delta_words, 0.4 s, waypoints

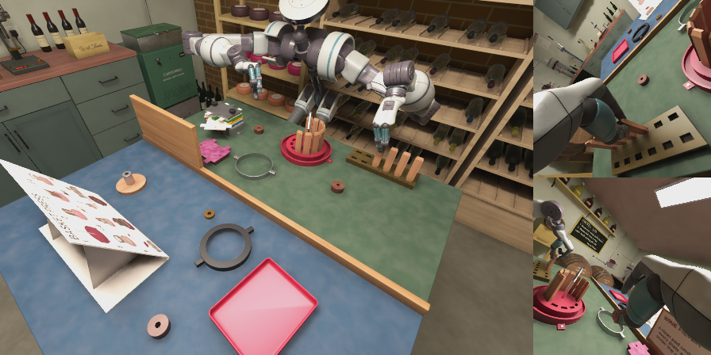R -34 465 1041, 23 70 -67, 22 -71 -67, 24, tips 21 27 153, 22 89 154, 8 54 93. L 430 543 772, 19 96 -20, 53 7 85, 0, tips 21 -42 153, 24 -70 156, 8 -54 93. Base. Camera 660, 1 67 74, 100 -1 0

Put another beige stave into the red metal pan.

R right 0 close 1t500500500i500500500m500500500 L left 1 up 16 tipaway 0 close 1t502481494i503518492m500501495 B500500500
